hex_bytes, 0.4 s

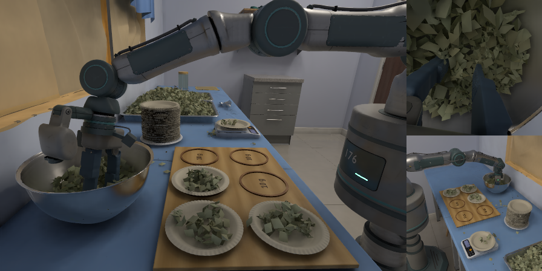R -238 295 431, -11 95 -29, -35 -31 -88, 51. Base. Camera 342, 1 33 94, 100 -3 0

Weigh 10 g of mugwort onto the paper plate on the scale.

93EA6C85C8008008000D7800800800
